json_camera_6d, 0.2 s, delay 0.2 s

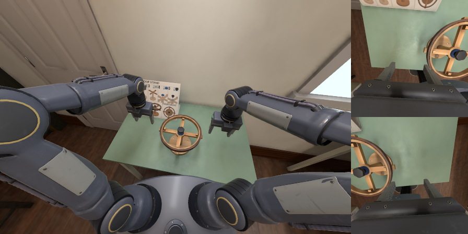R 212 75 565, 0 62 78, 98 16 -12, 77. L -162 16 613, 0 62 79, 98 16 -12, 77. Base. Camera 763, 0 -62 -79
{"right": {"position": [0.212, 0.075, 0.565], "rotation": [0.204, -0.768, 0.607, 0.979, 0.162, -0.124], "gripper": 0.077}, "left": {"position": [-0.162, 0.016, 0.613], "rotation": [0.202, -0.772, 0.603, 0.979, 0.160, -0.123], "gripper": 0.077}, "base": [0.000, 0.000, 0.000]}

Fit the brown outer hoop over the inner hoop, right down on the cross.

{"done": true}
